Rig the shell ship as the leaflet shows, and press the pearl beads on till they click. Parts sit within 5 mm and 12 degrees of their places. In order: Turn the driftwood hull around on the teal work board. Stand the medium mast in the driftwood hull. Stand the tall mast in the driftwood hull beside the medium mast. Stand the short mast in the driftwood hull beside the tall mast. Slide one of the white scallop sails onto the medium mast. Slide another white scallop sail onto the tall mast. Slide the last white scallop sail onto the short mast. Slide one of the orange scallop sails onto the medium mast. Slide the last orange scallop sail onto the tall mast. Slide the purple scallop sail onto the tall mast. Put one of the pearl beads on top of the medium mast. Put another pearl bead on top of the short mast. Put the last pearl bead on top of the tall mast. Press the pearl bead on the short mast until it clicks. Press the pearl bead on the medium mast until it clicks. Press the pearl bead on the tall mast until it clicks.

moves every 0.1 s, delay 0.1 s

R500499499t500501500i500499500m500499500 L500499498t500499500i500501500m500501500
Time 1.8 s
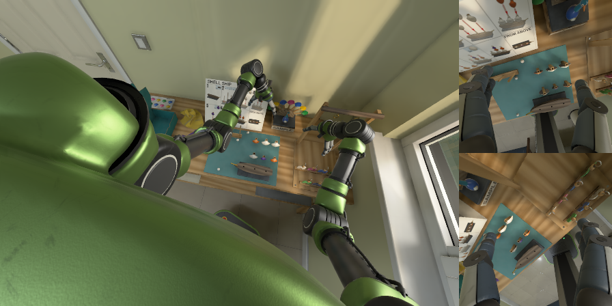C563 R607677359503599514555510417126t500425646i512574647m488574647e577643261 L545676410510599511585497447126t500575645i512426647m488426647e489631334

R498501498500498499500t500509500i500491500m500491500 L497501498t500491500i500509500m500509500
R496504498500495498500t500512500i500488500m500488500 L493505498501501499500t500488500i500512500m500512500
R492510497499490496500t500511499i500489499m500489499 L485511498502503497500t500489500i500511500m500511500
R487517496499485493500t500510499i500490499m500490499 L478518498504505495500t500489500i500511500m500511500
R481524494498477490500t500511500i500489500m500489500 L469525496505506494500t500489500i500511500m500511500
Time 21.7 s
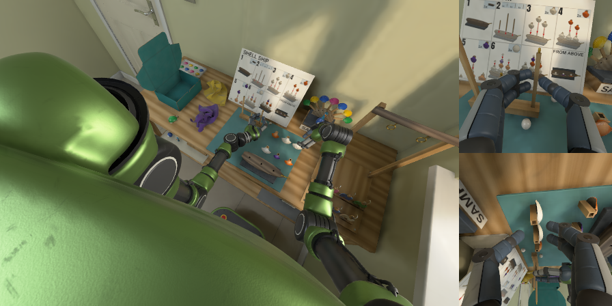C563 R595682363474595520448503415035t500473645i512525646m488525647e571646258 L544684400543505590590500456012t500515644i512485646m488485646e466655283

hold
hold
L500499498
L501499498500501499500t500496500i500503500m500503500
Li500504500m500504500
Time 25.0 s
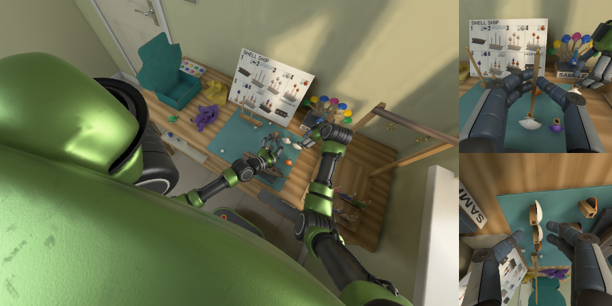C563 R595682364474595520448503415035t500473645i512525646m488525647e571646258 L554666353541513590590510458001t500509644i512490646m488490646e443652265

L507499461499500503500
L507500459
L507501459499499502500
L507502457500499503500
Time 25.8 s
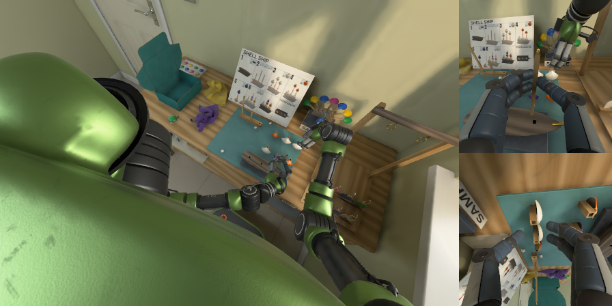C563 R595682364474595520448503415035t500473645i512525646m488525647e571646258 L560667326539516590590515458001t500509645i512491646m488491646e436651275

hold
hold
L500500499
hold
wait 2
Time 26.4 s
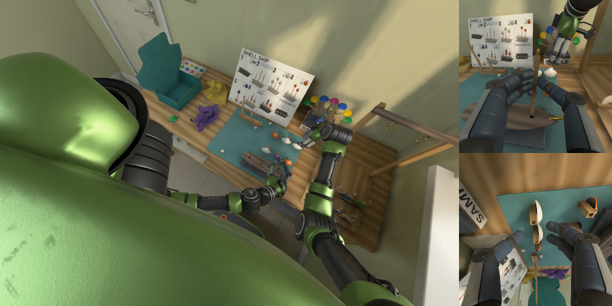C563 R595682364474595520448503415035t500473645i512525646m488525647e571646258 L560669325539517590590515458001t500509645i512491646m488491646e436652276

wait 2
R499498499e501505501 Le500506500
Re501510502 L499499499e500511500
Re501514503 L499499499500500501500e500515500
R500498500e502515504 Le500517500
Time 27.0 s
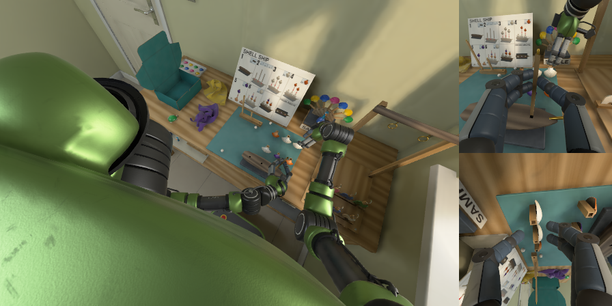C563 R595680363474595520448503415035t500473645i512525646m488525647e571645258 L560667325539517590590515458001t500509645i512491646m488491646e436651276

Re502517505 Le501520500
Re503519506 L500498499e501523500
Re503521506 Le502525500
Re503521507 Le503526500
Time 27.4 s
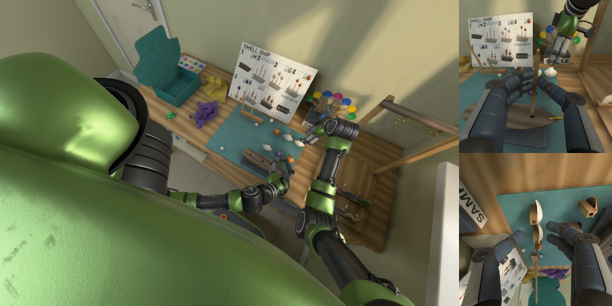C563 R595673364474595520448503415035t500473645i512525646m488525647e572644260 L560660325539517590589516458001t500509645i512491646m488491646e436650276

Re503522507 Le503527500
Re503522508 Le504527500
Re503521508 Le505528500
Re503520508 Le505526500
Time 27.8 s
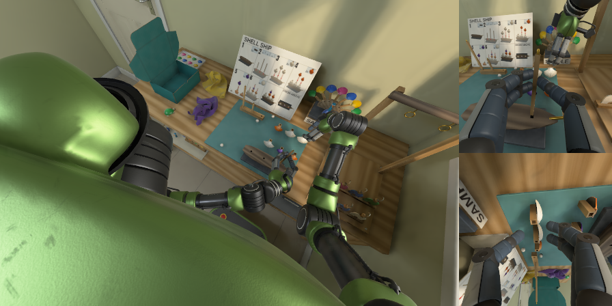C563 R595664364474595520448503415035t500473645i512525646m488525647e573643262 L560651325539517590589516458001t500509645i512491646m488491646e437651277

R500500499e503518508 L499500499e505525500
Re503516507 Le505522500
Re503514506 L500500499e505519500
Re502511505 L500500499e505515500
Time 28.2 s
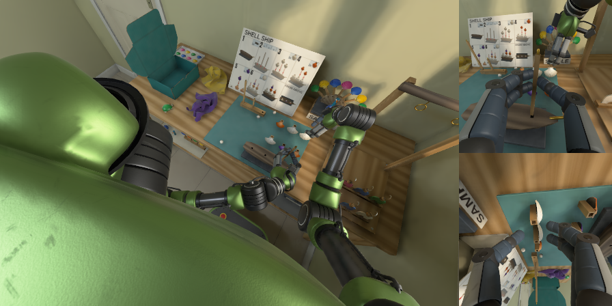C563 R595656364474595520448503415035t500473645i512525646m488525647e574641265 L560643325539517590589516458001t500509645i512491646m488491646e439651277

R499500499 Le504511500
hold
hold
hold
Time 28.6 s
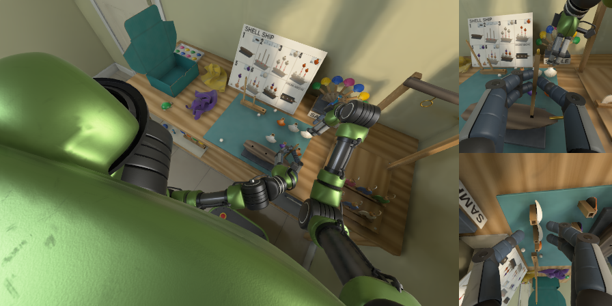C563 R595653364474595520448503415035t500473645i512525646m488525647e574641266 L560640325539517590589516458001t500509645i512491646m488491646e440652277

hold
L499502500
L499504500
L498506500499501500500
L499506500
R500499499 L500506500
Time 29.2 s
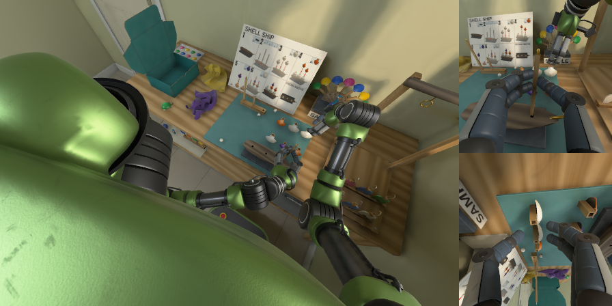C563 R595653364474595520448503415035t500473645i512525646m488525647e574641266 L560641325540517590589516458001t500509645i512491646m488491646e439652277

L502504500
L501503499500500498500
L499502499501500496500
L496501498501500495500
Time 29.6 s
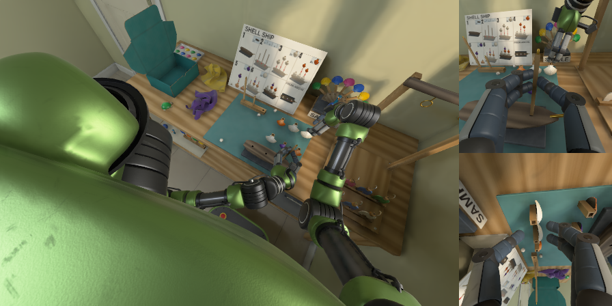C563 R595653364474595520448503415035t500473645i512525646m488525647e574641266 L560643325540518590589515457001t500509645i512491646m488491646e439652276

L494501498502500493500
L493501498502500493500
L494502498502500492500
L494502498502500493500
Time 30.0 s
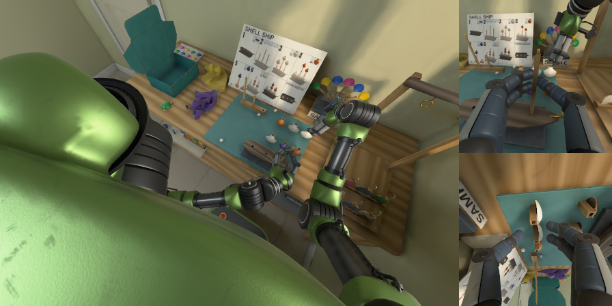C563 R595653364474595520448503415035t500473645i512525646m488525647e574641266 L559643325541513590590509458001t500509645i512491646m488491646e436651276

L494503498502500493500
L494502498502500493500t500485493i500515492
L495503498501500494500
L496504498
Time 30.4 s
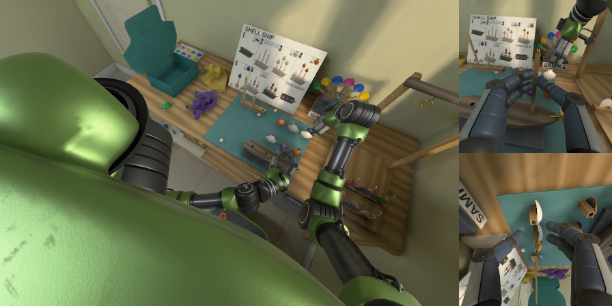C563 R595653364474595520448503415035t500473645i512525646m488525647e574641266 L557644325542508590591503458001t500509645i512491646m488491646e432650276

L498505498
L499506499
L500506499
L500506499
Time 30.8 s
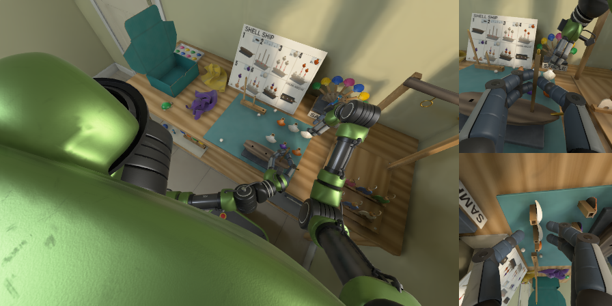C563 R595653364474595520448503415035t500473645i512525646m488525647e574641266 L556646324542506590591500458001t500509645i512491646m488491646e431650276

L500505499t500488494i500512494m500512494
L500504499t500495498i500505498m500505498
Lt500501500i500499500m500499500
Lt500502500i500498500m500498500
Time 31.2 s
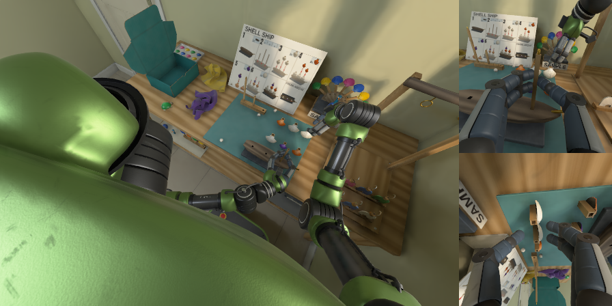C563 R595653364474595520448503415035t500473645i512525646m488525647e574641266 L556648324542506590591500458002t500510645i512491646m488491646e431650276

Lt500503500i500497500m500497500
Lt500503500i500496500m500496500
Lt500507500i500493500m500493500
hold
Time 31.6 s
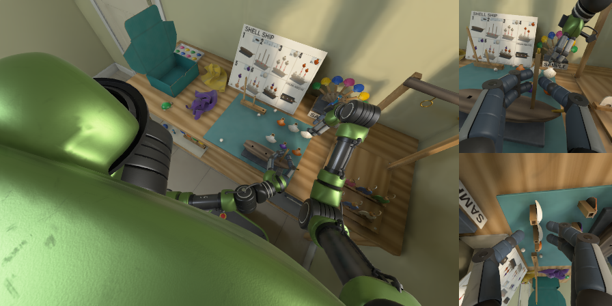C563 R595653364474595519448503415035t500473645i512525646m488525647e574641266 L556648324542506590591500458010t500514645i512487646m488487646e431650276

hold
hold
hold
hold
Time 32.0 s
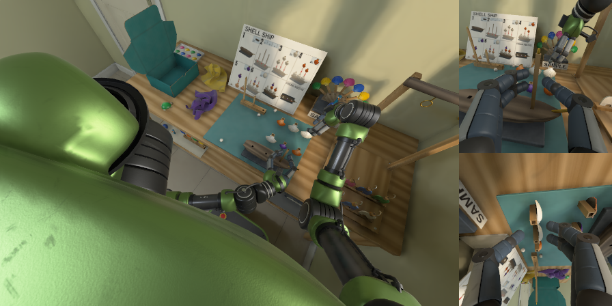C563 R595653364474595520448503415035t500473645i512525646m488525647e574641266 L556648324542506590591500458020t500519645i512482646m488482646e431650276

hold
hold
L495498490
L490497483
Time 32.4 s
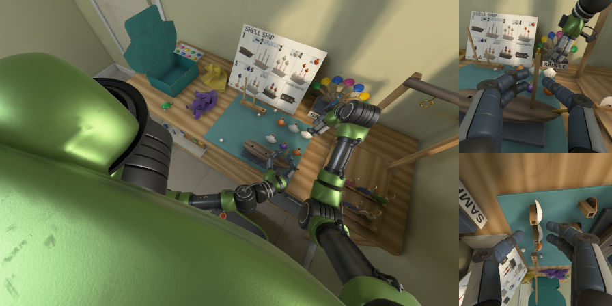C563 R595653364474595520448503415035t500473645i512525646m488525647e574641266 L556648324542506590591500458020t500519645i512482646m488482646e431650276

L481496486
L473496499
L464496519
L460496533
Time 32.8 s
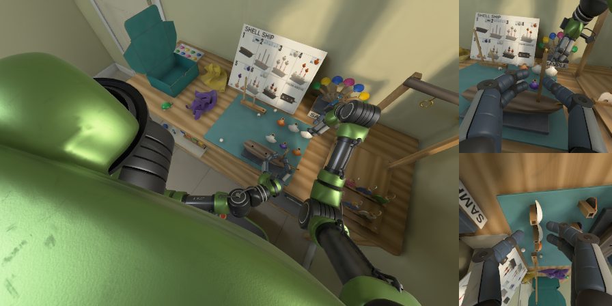C563 R595653364474595520448503415035t500473645i512525646m488525647e574641266 L549647321542506590591500457020t500519645i512482646m488482646e425647279

L466497531
L477497521
L487498512
L491499509
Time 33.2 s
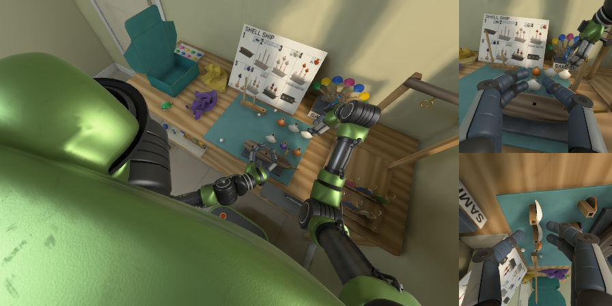C563 R595653364474595520448503415035t500473645i512525646m488525647e574641266 L539646331542506590591500457020t500519645i512482646m488482646e416642266

L492499509
L491499509
L491499509
L490498509e503498479
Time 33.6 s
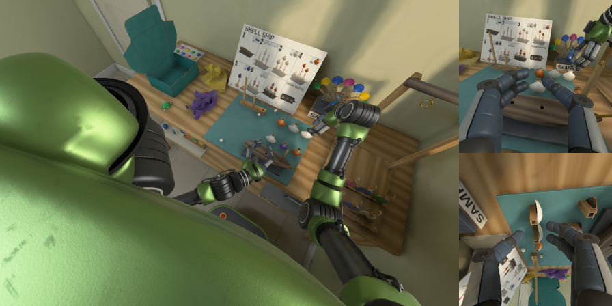C563 R595653364474595519448503415035t500473645i512525646m488525647e574641266 L535646334542506591591500458020t500519645i512482646m488482646e416640260

L490499509e505498478
L490498509e506498477
L489499512
L489499516
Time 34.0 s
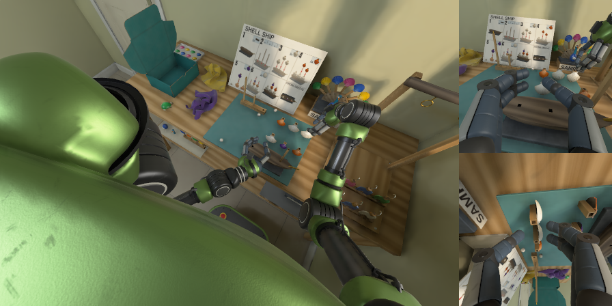C563 R595652364474595520448503415035t500473645i512525646m488525647e574641266 L532646337542506591591500458020t500519645i512482646m488482646e417639254

L489499519
L489498521
L488499521
L487501530
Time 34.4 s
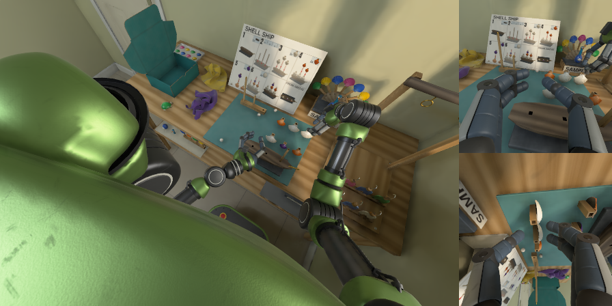C563 R595652364474595520448503415035t500473645i512525646m488525647e574641266 L528645344542506590591500458020t500519645i512482646m488482646e424640244

L487504544
L487506557
L488509564
L488510566500501500500
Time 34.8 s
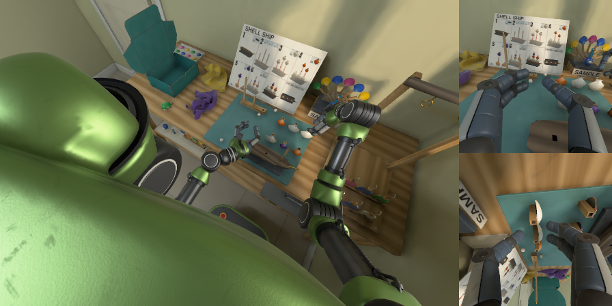C563 R595652364474595520448503415035t500473645i512525646m488525647e574641267 L523647360542506590591500458020t500519645i512482646m488482646e441644240

L489510567
L489509566
L490509566
L490509564
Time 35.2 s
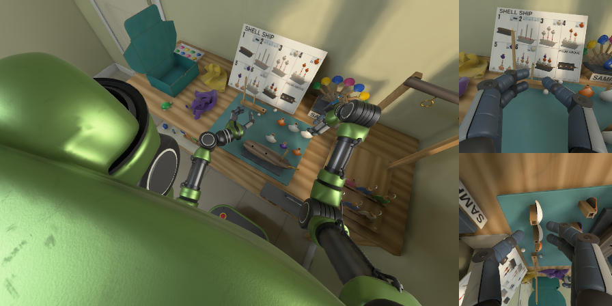C563 R595652364474595520448503415035t500473645i512525646m488525647e574641266 L519651383544505590590500456020t500519645i512482646m488482646e457652254

L491509562
L492507553
L494505540
L496503524
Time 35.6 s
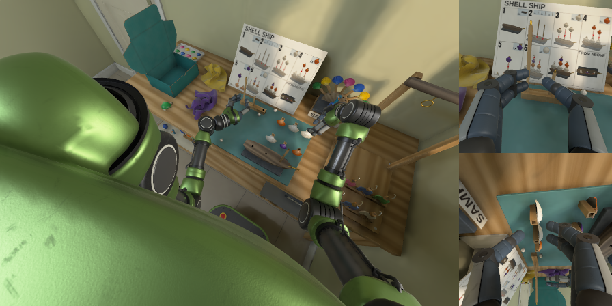C563 R595652363474595519448503415035t500473645i512525646m488525647e574641266 L516654404543505590590500457020t500519645i512482646m488482646e463655274

L498501511
hold
hold
L500499499500500499500
hold
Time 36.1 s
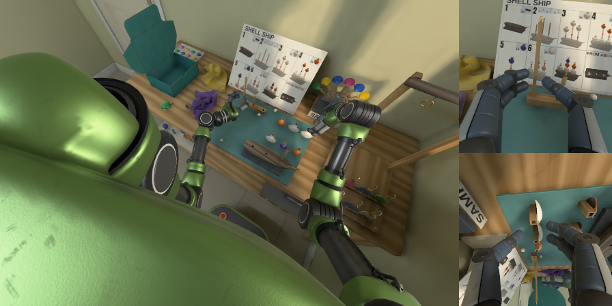C563 R595652363474595520448503415035t500473645i512525646m488525647e574641266 L515655409543506590590500457020t500519645i512482646m488482646e464655280

hold
hold
L502499504t500499500m500501500
L505498509t500493498i500505499m500505499
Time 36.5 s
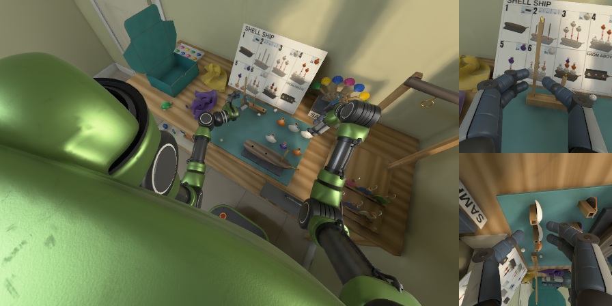C563 R595652363474595519448503415035t500473645i512525646m488525647e574641266 L515655409543505590590499457020t500519645i512482646m488482646e464655280

L507498514501500501500t500499500i500501500m500501500
L508499515t500493497i500506498m500506498
L507500513t500502501i500500501m500500501
L506500511t500497499i500502499m500503499
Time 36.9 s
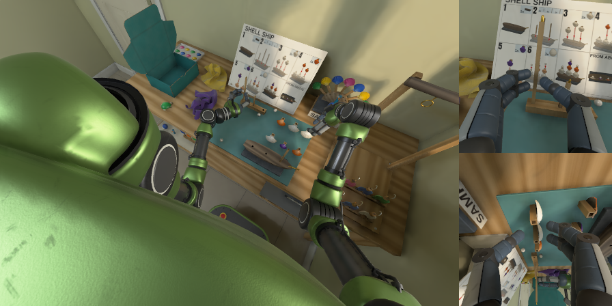C563 R595652363474595519448503415035t500473645i512525646m488525647e574641266 L517654414543505590590500457011t500514644i512485645m488486645e464655285

Lt500492497i500506498m500506498
L502499503t500502501i500499501m500499501
hold
L500499499t500507503i500496502m500495502
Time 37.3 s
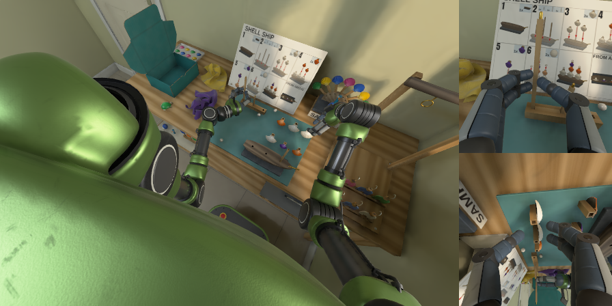C563 R595652363474595520448503415035t500473645i512525646m488525647e574641266 L519655416543505590590500457008t500513644i512487645m488487646e465655288

Lm500498501
Lm500499500
hold
L500498499
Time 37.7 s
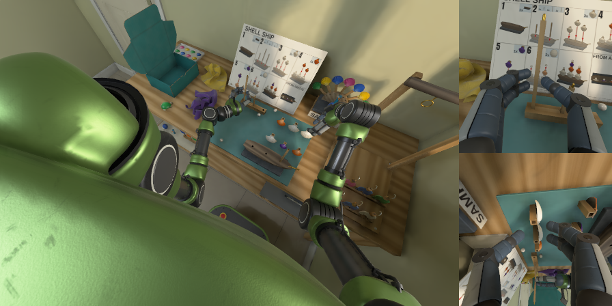C563 R595652363474595519448503415035t500473645i512525646m488525647e574641266 L519655416543505590590500457016t500518646i512484647m488484647e465655288

Lt500496500i500503500m500504500
Lt500494500i500505500m500505500
Li500505500m500505500
Lt500494500i500505500m500505500
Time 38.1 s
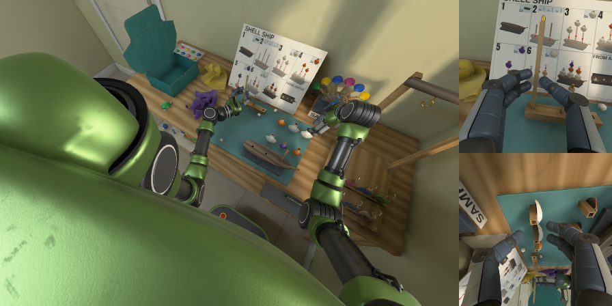C563 R595652363474595519448503415035t500473645i512525646m488525647e574641266 L519654416543505590590500457009t500513646i512487647m488488647e465655288

Lt500494500i500505500m500505500
Lt500494500i500505500m500505500
Lt500498499i500501499m500501499
Lt500494496i500505497m500505497
hold
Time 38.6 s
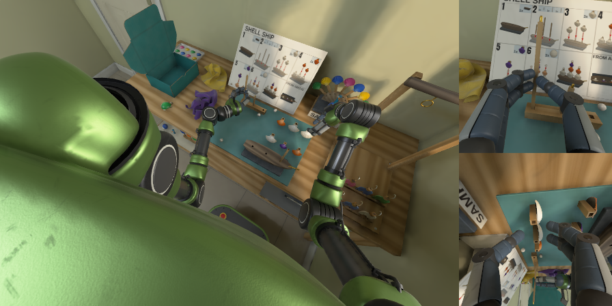C563 R595652363474595520448503415035t500473645i512525646m488525647e574641266 L519654416543505590590500457002t500509647i512491647m488490648e465655288

Lt500494498i500504499m500506498
hold
Li500502500
Lt500497499i500503499
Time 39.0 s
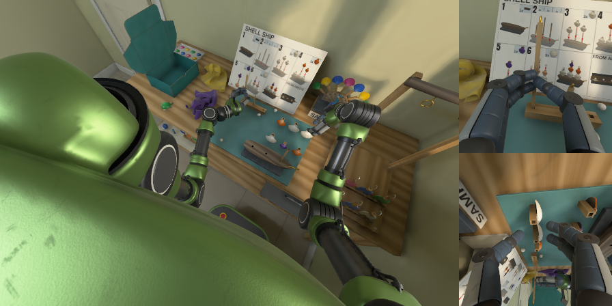C563 R595652363474595520448503415035t500473645i512525646m488525647e574641266 L519654416543505590590500457000t500504644i512494646m488493646e465655288

Lt500496498m500504498
L500499499t500495498i500504498m500505498
Lt500495498i500505498m500506498
Lt500494497
Li500506498m500506498
L500499499t500493496i500506497m500507497
Lt500492496i500507497
Lt500491496m500508497
Lt500490495i500508496m500508496
hold
Lt500491495i500507496m500507496
Lt500500499i500500499m500500499
Lt500511501i500491501m500491501
